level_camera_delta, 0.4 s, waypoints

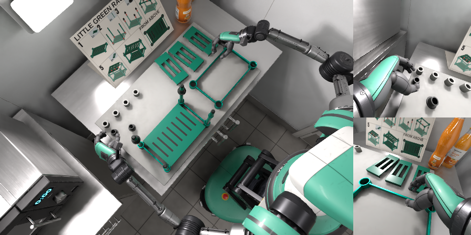R 192 1004 573, -29 90 -33, -75 0 66, 28, tips 15 26 124, 24 68 125, 6 68 125, -10 41 66, -21 39 59. L -279 1000 189, 7 69 72, 100 -1 -9, 40, tips 15 -19 124, 24 -74 125, 7 -74 126, -10 -40 66, -21 -39 60. Base. Camera 1069, 0 97 26, 100 0 0

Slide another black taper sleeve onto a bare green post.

R500500500t500500500i500500499m500499500r500500500l500500500 L500507503500500500490t501492499i500504500m499505499r500500499l500499498 B500500500
